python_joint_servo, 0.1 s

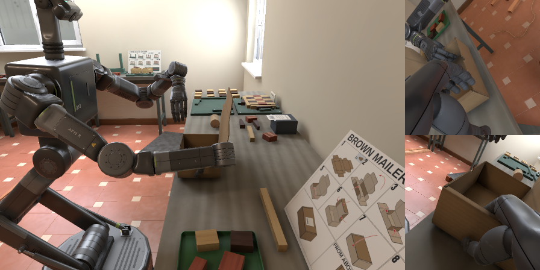R joints 60 16 -34 44 91 -102 -78, 516 -115 805, -31 23 -92, -14 95 28, 4, tips 18 40 123, 20 60 125, 4 58 124, -13 54 122, -27 58 109. L joints 46 41 -23 110 88 -97 -43, 421 186 927, 7 0 -100, 0 100 0, 70, tips 15 -4 124, 21 -89 125, 4 -89 125, -13 -89 122, -27 -89 109. Torso joints 252. Base. Camera 556 -932 1304, -2 92 -39, 100 1 -2
right.servo_j([1.041, 0.271, -0.590, 0.774, 1.582, -1.774, -1.362])
right.gripper.move(0.004)
right.move_thumb(0.018, 0.040, 0.123)
right.move_index(0.020, 0.060, 0.125)
right.move_middle(0.004, 0.058, 0.124)
right.move_ring(-0.013, 0.054, 0.122)
right.move_little(-0.027, 0.058, 0.109)
left.servo_j([0.808, 0.718, -0.407, 1.920, 1.536, -1.699, -0.749])
left.gripper.move(0.070)
left.move_thumb(0.015, -0.004, 0.124)
left.move_index(0.021, -0.089, 0.125)
left.move_middle(0.004, -0.089, 0.125)
left.move_ring(-0.013, -0.089, 0.122)
left.move_little(-0.027, -0.089, 0.109)
torso.move(0.252)
base.move(0.000, 0.000, 0.000)

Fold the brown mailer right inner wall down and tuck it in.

right.servo_j([1.039, 0.272, -0.589, 0.777, 1.584, -1.774, -1.362])
right.gripper.move(0.000)
right.move_thumb(0.018, 0.046, 0.121)
right.move_index(0.020, 0.056, 0.124)
right.move_middle(0.004, 0.057, 0.124)
right.move_ring(-0.012, 0.054, 0.122)
right.move_little(-0.027, 0.059, 0.109)
left.move_ring(-0.013, -0.090, 0.122)
left.move_little(-0.027, -0.091, 0.108)
